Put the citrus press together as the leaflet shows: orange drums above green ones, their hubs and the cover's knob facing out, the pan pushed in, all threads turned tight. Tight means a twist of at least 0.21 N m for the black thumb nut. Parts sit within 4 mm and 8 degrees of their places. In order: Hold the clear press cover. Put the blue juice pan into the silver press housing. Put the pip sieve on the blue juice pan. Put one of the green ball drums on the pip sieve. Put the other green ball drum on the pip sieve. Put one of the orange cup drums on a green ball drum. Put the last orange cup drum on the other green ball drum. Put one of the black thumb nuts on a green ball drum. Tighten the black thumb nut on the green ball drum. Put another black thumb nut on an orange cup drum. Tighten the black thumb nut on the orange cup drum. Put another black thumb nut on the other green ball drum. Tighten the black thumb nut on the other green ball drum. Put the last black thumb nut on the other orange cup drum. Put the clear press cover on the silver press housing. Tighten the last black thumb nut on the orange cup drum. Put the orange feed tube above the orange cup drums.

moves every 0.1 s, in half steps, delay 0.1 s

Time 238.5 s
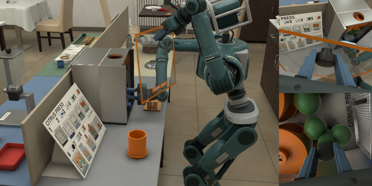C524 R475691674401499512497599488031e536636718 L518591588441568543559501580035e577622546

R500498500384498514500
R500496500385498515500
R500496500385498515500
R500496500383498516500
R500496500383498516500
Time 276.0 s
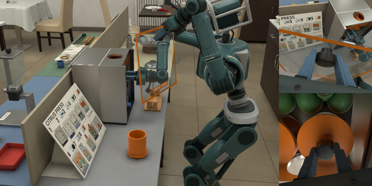C524 R475664674401499512488511401031e538620728 L518591588441568543559501580035e577622546

R498502501385500515500e501498497
R498502501385500515500e500500500
R498502501385500515500e500500500
R498502501382498515500e501498497
R498500501383498516500e499502503
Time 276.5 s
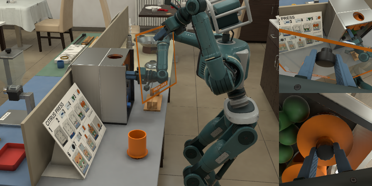C524 R475664674401500513493417445031e538620728 L518591588441568543559501580035e577622546

R500500500383500516500e497506504
R500500500383500516500e498504501
R499500498383500516500e501500497
R498500501383500516500e501498497
R498500501383500516500e501498497
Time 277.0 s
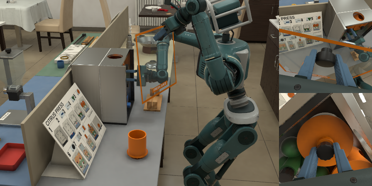C524 R475665674401500513506413549031e538620728 L518591588441568543559501580035e577622546

R498498501383500516500e501498497
R498498501383500516500e501500497
R498498501383500516500e498506501
R498498501383500516500e491528521
R498498501403500515500e491530516
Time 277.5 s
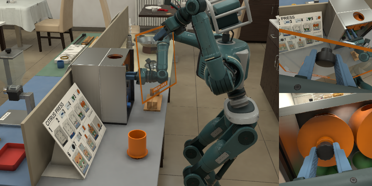C524 R475665674401500512512505599031e538620728 L518591588441568543559501580035e577622546

R499498503448502508500
hold
hold
hold
R499498503500500500511
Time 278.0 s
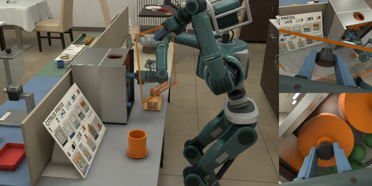C524 R475665674401500512510549587031e536624731 L518591588441568543559501580035e577622546

hold
hold
hold
R502500499520502498500
R502500499564502492500e511464466
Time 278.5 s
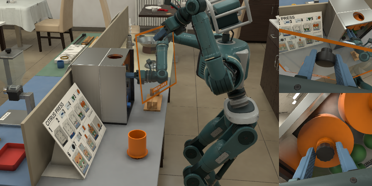C524 R475664674401500512511548587042e536624731 L518591588441568543559501580035e577622546

R501500497601500488500
R501500497613500486500e526442447
R500500500615500485500
R501500502615500485500e515472473
R501500502615502485500e505490493
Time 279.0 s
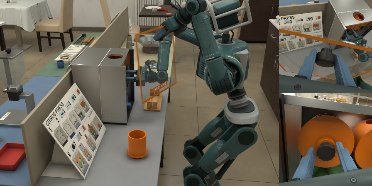C524 R475664674401499512511455589042e542612719 L518591588441568543559501580035e577622546

R501500502615502485500e501498497
R500500500618500485500e500500500
R500500500618500485500e499502503
R500500500615500485500e499502503
R500498500615500485500e501498497
